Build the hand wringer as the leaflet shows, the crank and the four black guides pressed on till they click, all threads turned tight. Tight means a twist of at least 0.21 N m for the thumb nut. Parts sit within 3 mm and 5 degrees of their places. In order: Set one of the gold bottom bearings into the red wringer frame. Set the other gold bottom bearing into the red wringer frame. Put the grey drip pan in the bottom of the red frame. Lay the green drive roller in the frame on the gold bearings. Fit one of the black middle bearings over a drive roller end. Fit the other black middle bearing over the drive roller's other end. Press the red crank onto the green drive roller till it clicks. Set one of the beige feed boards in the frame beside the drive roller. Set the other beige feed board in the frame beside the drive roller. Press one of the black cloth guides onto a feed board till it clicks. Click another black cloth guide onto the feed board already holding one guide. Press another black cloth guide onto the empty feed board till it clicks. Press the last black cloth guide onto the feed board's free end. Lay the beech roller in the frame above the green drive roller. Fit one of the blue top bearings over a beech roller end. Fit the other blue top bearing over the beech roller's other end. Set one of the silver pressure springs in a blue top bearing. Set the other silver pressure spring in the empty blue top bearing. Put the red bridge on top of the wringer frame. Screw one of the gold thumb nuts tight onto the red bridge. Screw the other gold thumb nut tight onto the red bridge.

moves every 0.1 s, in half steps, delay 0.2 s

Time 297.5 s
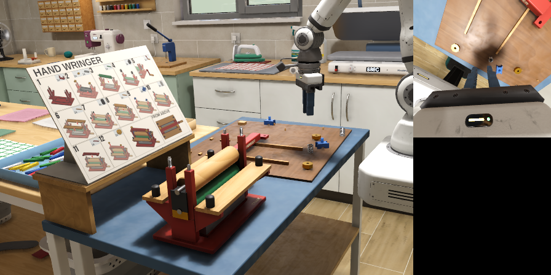C517 R574595596500600499489501599023e622468551

R556582571502504499500
R535578542
R515562519
R503536505
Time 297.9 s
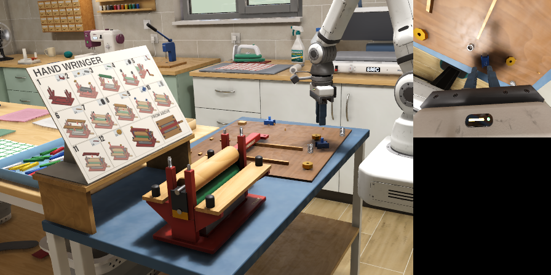C517 R587610612499600499495501600023e617472567

R501514502
hold
hold
R500516500
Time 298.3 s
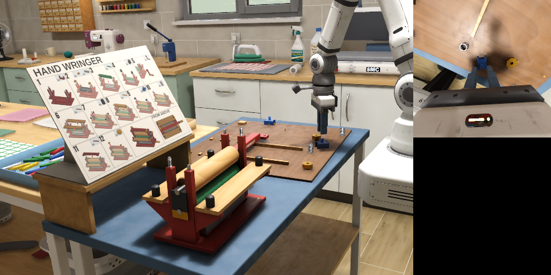C517 R588616613500600500494500600023e613476574

R500532500499502498500
R500538500
R498530501
R500516500
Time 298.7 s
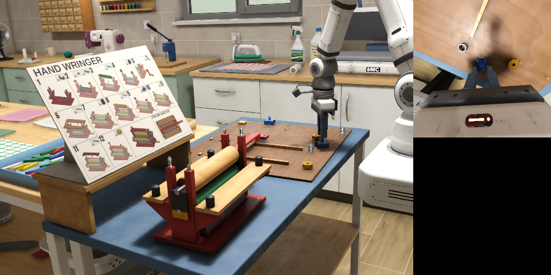C517 R588621613500600499495501600023e611477577

hold
R502500499
R502500499500500500478
hold
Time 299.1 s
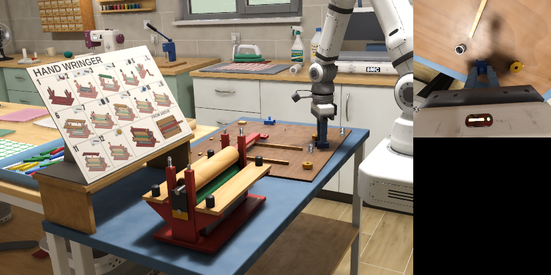C517 R588624613501600499495501600023e609480581

hold
hold
hold
hold
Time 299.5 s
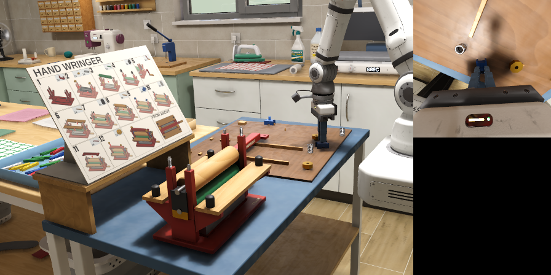C517 R589624613501600499495501600009e609480581

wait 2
R499476498
R497450495
R481426479500502500500
R464418459
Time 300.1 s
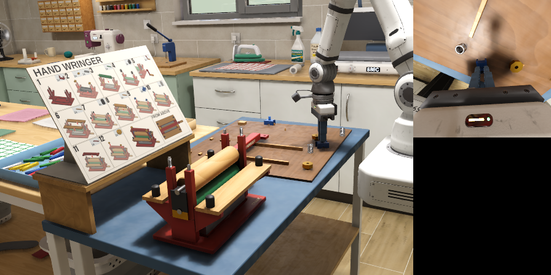C517 R588622613501600499495501600008e610479579

R442420437500506500500
R429430420500510500500
R419440412500516500500
R415446410498518501500
